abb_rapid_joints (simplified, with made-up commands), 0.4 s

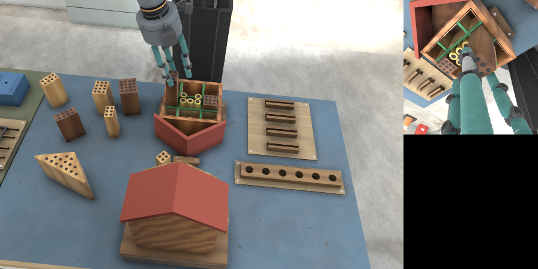R joints 45 -45 32 114 14 42 -31, 514 -37 1016, 0 25 -97, 0 -97 -25, 49. Torso joints 873. Base. Camera 1177 45 1666, -58 0 -81, -8 100 6
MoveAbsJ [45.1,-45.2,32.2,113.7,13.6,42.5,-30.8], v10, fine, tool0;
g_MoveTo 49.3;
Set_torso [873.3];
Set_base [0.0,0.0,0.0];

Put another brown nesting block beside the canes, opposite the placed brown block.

MoveAbsJ [46.9,-47.5,41.0,114.2,23.3,32.5,-36.0], v150, fine, tool0;
g_MoveTo 39.5;
